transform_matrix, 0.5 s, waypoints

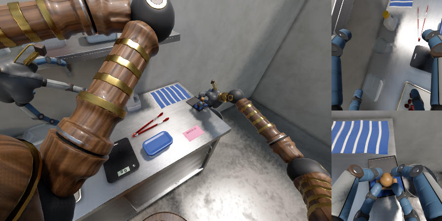R 921 -51 80, 55 53 -64, 16 -82 -55, 36, tips 0 -26 179, 28 0 179, 0 29 179, -30 0 179. L 390 497 430, 62 9 -78, 20 -98 4, 195, tips 0 110 179, 110 0 179, 0 -110 179, -110 0 179. Camera 116 21 725, 68 18 -71, 26 -97 0
right matrix: 0.817 0.159 0.554 0.921 -0.201 -0.823 0.532 -0.051 0.540 -0.546 -0.641 0.080; gripper: 0.036; thumb: 0.000 -0.026 0.179; index: 0.028 0.000 0.179; middle: 0.000 0.029 0.179; ring: -0.030 0.000 0.179
left matrix: 0.763 0.195 0.617 0.390 0.177 -0.980 0.092 0.497 0.622 0.039 -0.782 0.430; gripper: 0.195; thumb: 0.000 0.110 0.179; index: 0.110 0.000 0.179; middle: 0.000 -0.110 0.179; ring: -0.110 0.000 0.179

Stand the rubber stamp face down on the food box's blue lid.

right matrix: 0.817 0.157 0.555 0.921 -0.201 -0.824 0.529 -0.050 0.541 -0.544 -0.642 0.080; gripper: 0.015; thumb: 0.000 -0.023 0.178; index: 0.024 0.000 0.179; middle: 0.000 0.026 0.178; ring: -0.021 0.000 0.179
left matrix: 0.762 0.195 0.617 0.390 0.177 -0.980 0.091 0.498 0.623 0.040 -0.781 0.430
